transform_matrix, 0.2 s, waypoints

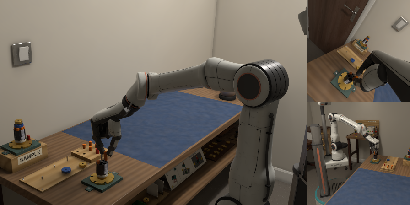R 435 -368 123, 3 -2 -100, 87 -49 4, 0, tips 21 51 176, 23 80 179, 9 64 90, -15 61 80, -31 59 72. Base. Camera 380 789 703, -9 -94 -33, -100 8 3
matrix: 0.494 0.869 0.030 0.435 0.870 -0.493 -0.023 -0.368 -0.006 0.038 -0.999 0.123; gripper: 0.000; thumb: 0.021 0.051 0.176; index: 0.023 0.080 0.179; middle: 0.009 0.064 0.090; ring: -0.015 0.061 0.080; little: -0.031 0.059 0.072
base: 0.000 0.000 0.000

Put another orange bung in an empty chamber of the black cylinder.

matrix: 0.494 0.869 0.030 0.436 0.870 -0.493 -0.023 -0.369 -0.005 0.037 -0.999 0.120; gripper: 0.001; thumb: 0.022 0.059 0.174; index: 0.024 0.073 0.176; middle: 0.009 0.064 0.089
base: -0.001 0.000 0.000
